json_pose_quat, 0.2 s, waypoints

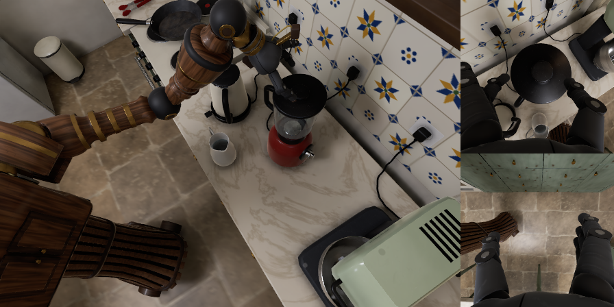R 426 -383 435, 28 33 -90, 76 -65 0, 126, tips 0 -75 145, 23 74 147, 0 74 147, -23 74 147. L 676 566 419, 59 10 -80, 17 -99 0, 94, tips 0 56 145, 23 -101 130, 0 -55 146, -23 -96 135. Camera 701 108 968, -22 37 -91, 96 24 -13
{"right": {"position": [0.426, -0.383, 0.435], "rotation": [0.092, -0.885, -0.410, -0.203], "gripper": 0.126, "thumb": [0.000, -0.075, 0.145], "index": [0.023, 0.074, 0.147], "middle": [0.000, 0.074, 0.147], "ring": [-0.023, 0.074, 0.147]}, "left": {"position": [0.676, 0.566, 0.419], "rotation": [0.028, -0.945, -0.082, -0.315], "gripper": 0.094, "thumb": [0.000, 0.056, 0.145], "index": [0.023, -0.101, 0.130], "middle": [0.000, -0.055, 0.146], "ring": [-0.023, -0.096, 0.135]}}

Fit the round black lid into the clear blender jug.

{"right": {"position": [0.424, -0.382, 0.436], "rotation": [0.091, -0.885, -0.409, -0.203]}, "left": {"position": [0.628, 0.586, 0.435], "rotation": [0.027, -0.945, -0.082, -0.314], "gripper": 0.095, "thumb": [0.000, 0.057, 0.144], "index": [0.023, -0.103, 0.129], "middle": [0.000, -0.056, 0.146], "ring": [-0.023, -0.100, 0.132]}}
